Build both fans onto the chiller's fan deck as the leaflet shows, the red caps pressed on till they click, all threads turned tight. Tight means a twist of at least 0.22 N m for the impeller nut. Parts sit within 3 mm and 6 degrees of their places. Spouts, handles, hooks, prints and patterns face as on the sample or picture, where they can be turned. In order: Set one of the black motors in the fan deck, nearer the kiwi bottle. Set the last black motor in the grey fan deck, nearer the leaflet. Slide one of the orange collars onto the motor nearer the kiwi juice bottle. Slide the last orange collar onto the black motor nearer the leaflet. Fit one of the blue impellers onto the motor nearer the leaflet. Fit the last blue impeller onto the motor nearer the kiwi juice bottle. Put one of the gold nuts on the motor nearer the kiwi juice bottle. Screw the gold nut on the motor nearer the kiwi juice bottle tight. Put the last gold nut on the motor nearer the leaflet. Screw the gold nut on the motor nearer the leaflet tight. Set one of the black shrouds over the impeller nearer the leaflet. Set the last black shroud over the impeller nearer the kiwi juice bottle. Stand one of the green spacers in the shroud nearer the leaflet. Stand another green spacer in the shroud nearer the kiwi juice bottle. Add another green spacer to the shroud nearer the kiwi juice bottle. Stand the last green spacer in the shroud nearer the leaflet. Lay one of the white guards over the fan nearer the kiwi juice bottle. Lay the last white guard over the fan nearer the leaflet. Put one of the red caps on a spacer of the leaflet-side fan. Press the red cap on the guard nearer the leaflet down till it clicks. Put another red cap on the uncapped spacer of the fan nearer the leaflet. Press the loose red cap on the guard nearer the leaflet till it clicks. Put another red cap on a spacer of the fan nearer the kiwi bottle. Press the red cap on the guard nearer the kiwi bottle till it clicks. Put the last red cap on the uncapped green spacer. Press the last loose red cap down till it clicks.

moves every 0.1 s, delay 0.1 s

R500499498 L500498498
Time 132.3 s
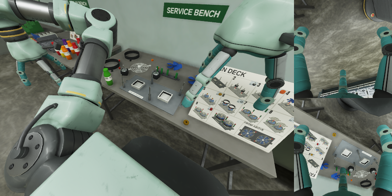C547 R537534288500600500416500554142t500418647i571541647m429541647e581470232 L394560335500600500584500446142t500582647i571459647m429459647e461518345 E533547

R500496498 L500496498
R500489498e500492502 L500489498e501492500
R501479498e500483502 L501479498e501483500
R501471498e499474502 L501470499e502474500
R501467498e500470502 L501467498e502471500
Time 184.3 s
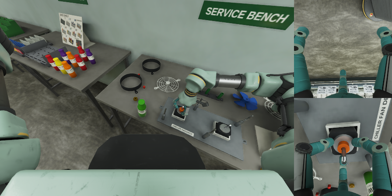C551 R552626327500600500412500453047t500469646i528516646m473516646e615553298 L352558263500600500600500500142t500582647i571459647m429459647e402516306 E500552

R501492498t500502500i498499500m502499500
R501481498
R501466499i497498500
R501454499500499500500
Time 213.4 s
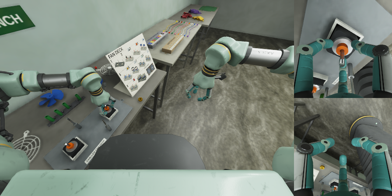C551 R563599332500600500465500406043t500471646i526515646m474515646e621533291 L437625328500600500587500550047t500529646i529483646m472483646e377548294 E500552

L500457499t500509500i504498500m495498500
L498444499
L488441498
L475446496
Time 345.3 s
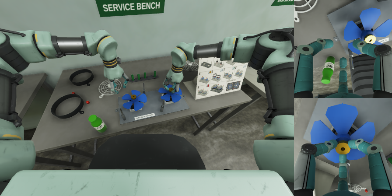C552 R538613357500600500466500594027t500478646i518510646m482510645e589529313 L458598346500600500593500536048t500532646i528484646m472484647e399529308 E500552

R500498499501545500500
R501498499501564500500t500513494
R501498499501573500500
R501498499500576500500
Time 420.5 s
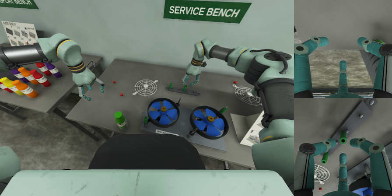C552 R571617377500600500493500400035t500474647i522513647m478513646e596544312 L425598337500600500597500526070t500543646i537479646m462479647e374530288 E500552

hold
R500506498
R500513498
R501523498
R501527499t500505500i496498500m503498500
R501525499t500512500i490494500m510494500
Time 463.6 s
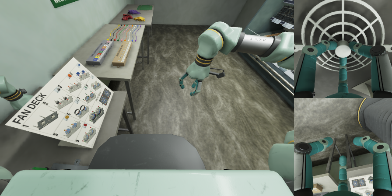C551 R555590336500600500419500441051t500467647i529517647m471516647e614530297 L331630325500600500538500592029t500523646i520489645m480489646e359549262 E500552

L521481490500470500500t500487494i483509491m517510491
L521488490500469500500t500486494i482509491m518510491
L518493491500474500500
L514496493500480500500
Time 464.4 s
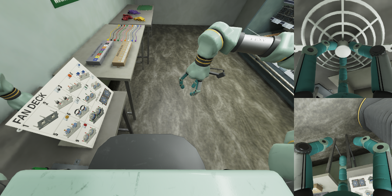C551 R555590337500600500419500441051t500467647i529517647m471516647e614530298 L339625321500600500496500600029t500522645i520489645m480489646e356548255 E500552

hold
B499500501
B495498508
B488494521
B480489537
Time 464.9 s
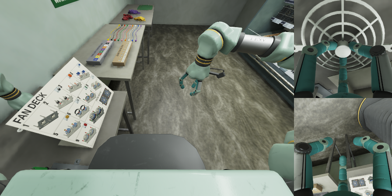C552 R555590336500600499419500441051t500467647i529517647m471516647e614529297 L339625321500600499496501600029t500522645i520489645m480489646e357548251 E500552

B472485551
B466482562
B461479569
B459477574
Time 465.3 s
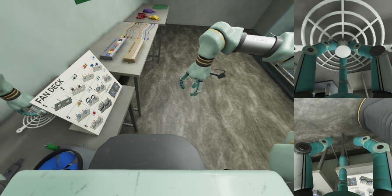C552 R555590335500600500419500441051t500467647i529517647m471516647e614529297 L339625320500600500496500600029t500522645i520489645m480489646e357548247 E500552

B459477575
B461478572
B464481565
B470484556
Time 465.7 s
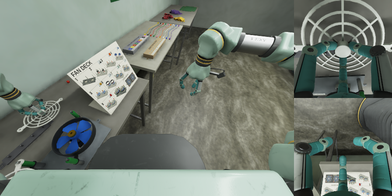C551 R555590337500600500419500441051t500467647i529517647m471516647e613530299 L339625322500600500496500600029t500522645i520489645m480489646e357548251 E500552

B476487544
B484491529
B493496513
hold
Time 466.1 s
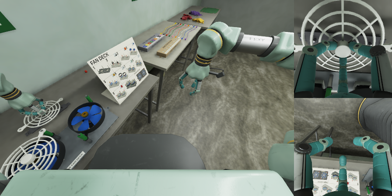C551 R555590337500600500419500441051t500467647i529517647m471516647e613530299 L339625322500600500496500600029t500522645i520489645m480489646e356548257 E500552

hold
hold
hold
hold
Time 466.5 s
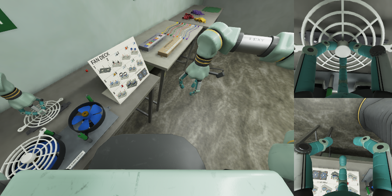C552 R555590336500600499419500441051t500467647i529517647m471516647e614529296 L339625321500600499496501600029t500522645i520489645m480489646e356548254 E500552

hold
hold
hold
hold
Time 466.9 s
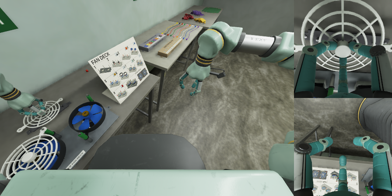C551 R555590337500600500419500441051t500467647i529517647m471516647e614530298 L339625321500600500496500600029t500522645i520489645m480489646e356548255 E500552

hold
hold
hold
hold
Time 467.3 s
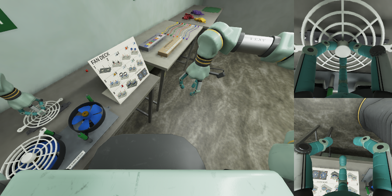C551 R555590336500600500419500441051t500467647i529517647m471516647e614530297 L339625321500600500496500600029t500522645i520489645m480489646e356548254 E500552

L502486498500499500500
L504473499500498500500
L510455498500494500500
L519443497500491500500
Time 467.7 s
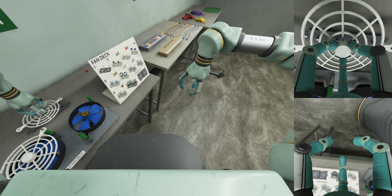C551 R555590337500600500419500441051t500467647i529517647m471516647e614530297 L340621321500600500495500600029t500522645i520489645m480489646e356547253 E500552

L532439495500487500500
L545442493500484500500
L556452491500482500500
L564462491500481500500
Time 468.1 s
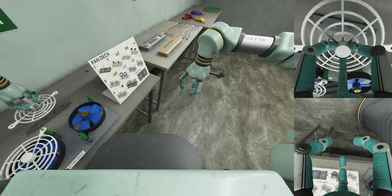C551 R555590336500600500419500441051t500467647i529517647m471516647e614530297 L347605320500600500484500599029t500522645i520489645m480489646e355544250 E500552

L570472490500481500500
L573480490499482500500
L575488489499482500500
L576494489499482500500
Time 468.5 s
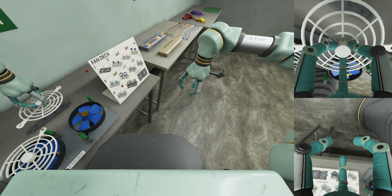C551 R555590337500600500419500441051t500467647i529517647m471516647e614530298 L367595318499600500464500593029t500522645i520489645m480489646e355543248 E500552

L576499489500481500500e505494521
L576502489500481499500e507493527
L576505489500482499500e510491533
L574507489500483499500e513494539
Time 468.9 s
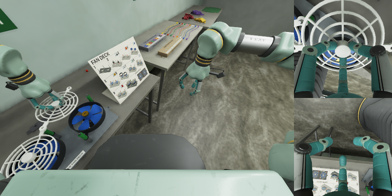C551 R555590337500600500419500441051t500467647i529517647m471516647e614529298 L393595315499600500445500583029t500522645i520489645m480489646e357541256 E500552

L564508490500486499500
L551508491500490499500
L533505494
hold
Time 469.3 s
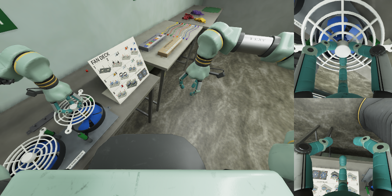C551 R555590336500600500419500441051t500467647i529517647m471516647e613530297 L412598312499600500434500575029t500522645i520489645m480489646e360540266 E500552

hold
hold
hold
hold
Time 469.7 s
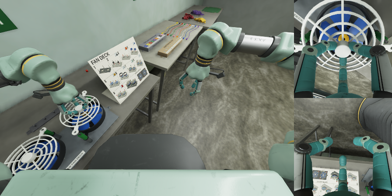C551 R555590336500600500419500441051t500467647i529517647m471516647e614530298 L415599312500600500433500574029t500522645i520489645m480489646e360541267 E500552

hold
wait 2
L500499500
hold
hold
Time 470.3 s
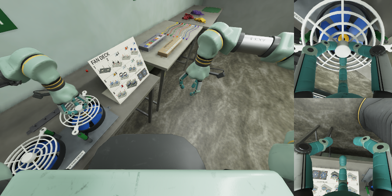C551 R555590336500600500419500441051t500467647i529517647m471516647e614530298 L414599312500600500433500574029t500522645i520489645m480489646e360541267 E500552

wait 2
L501500499
L501502499
L501504499
L501505499
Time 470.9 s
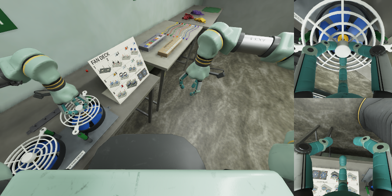C551 R555590336500600500419500441051t500467647i529517647m471516647e614530298 L415599312500600500433500574029t500522645i520489645m480489646e360541267 E500552

L501506499
L500507499
L500507499
L500507499
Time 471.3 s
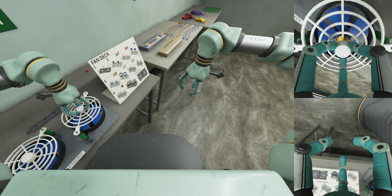C551 R555590336500600500419500441051t500467647i529517647m471516647e614530298 L415602312500600499433500574029t500522645i520489645m480489646e361542267 E500552

L501506499
L501506498
L501506498
L501506499
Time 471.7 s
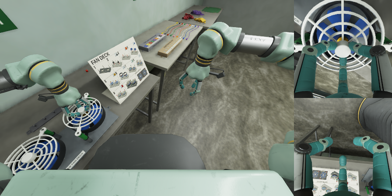C551 R555590336500600500419500441051t500467647i529517647m471516647e614530298 L415604312500600499433500574029t500522645i520489645m480489646e360543267 E500552

L500507499
L500507499
L500506499
hold
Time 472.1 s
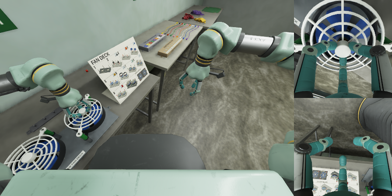C551 R555590336500600500419500441051t500467647i529517647m471516647e614530298 L414607312500600499433500574029t500522645i520489645m480489646e360544267 E500552

L501501499
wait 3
L501498499t500489495i484507493m516508492
L500497499t500495498i493503497m507504497
L500496499t500501500i501500500m499500500
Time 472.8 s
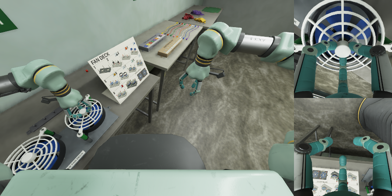C551 R555590336500600500419500441051t500467647i529517647m471516647e614530298 L415608312500600500433500574029t500522645i520488645m480489646e360544267 E500552

L500493499t500502500i502499500m498499500
L501484499t500503500i503499500m498499500
L498475498t500504500i503498500m497498500
L484468498501501500500t500506500i505497500m495497500
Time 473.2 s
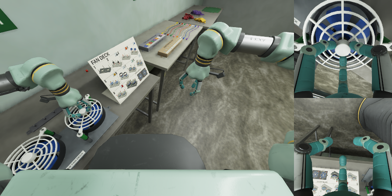C551 R555590336500600500419500441051t500467647i529517647m471516647e614530297 L414605312500600500433500574035t500525646i522487646m478488646e360544267 E500552

L466468498500503500500t500502501i502499501m499499501
L447476498500506500500t500496500i495503499m506503499
L435485498500509500500t500499501i499501501m502501501
L429495498500512500500t500497499i495503499m505503498
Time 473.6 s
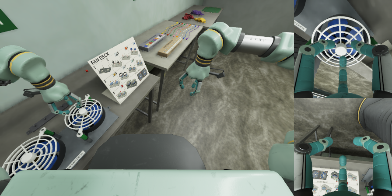C551 R555590336500600500419500441051t500467647i529517647m471516647e614530298 L401596312500600500437500577034t500526646i522487646m479488646e357542257 E500552

L427500498500514501500t500491497i489506496m511507495
L427503498500515501500t500499500i500500501m499499500
L427505498500516501500t500502501
L428506497500515501500m493496503
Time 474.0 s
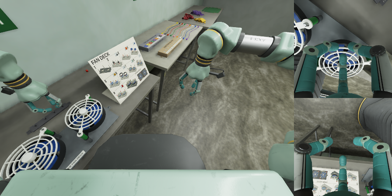C551 R555590337500600500419500441051t500467647i529517647m471516647e614530298 L379597312500600500449500586029t500523646i519489646m481489645e354544246 E500552

L430507497500514501500i503498501
L438507497500512501500
L450505498501509501500
L469503498
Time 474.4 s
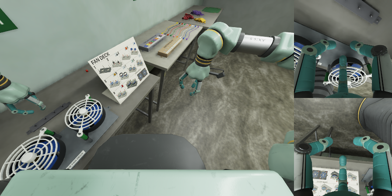C551 R555590337500600500419500441051t500467647i529517647m471516647e614530298 L360599312500600500460500591035t500526646i522487647m478487646e354546242 E500552

hold
hold
hold
hold
hold
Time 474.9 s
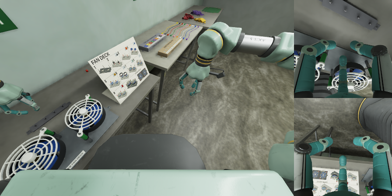C551 R555590337500600500419500441051t500467647i529517647m471516647e614530298 L354600312500600501463499593035t500526646i522487647m478487646e354546241 E500552

hold
B503500498
B508499496
L501498500 B515498492
B521497489
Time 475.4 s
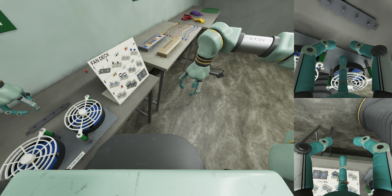C551 R555590337500600500419500441051t500467647i529517647m471516647e614530299 L355600313500600501463499593035t500526646i522487647m478487646e354546241 E500552

B527496486
B532495484
B537495481
B541494478
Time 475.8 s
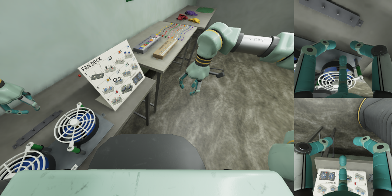C551 R555590337500600500419500441051t500467647i529517647m471516647e614530298 L355600313500600500463499593035t500526646i522487647m478487646e354546242 E500552

B545493476
B549492474
B552492472
B555492471
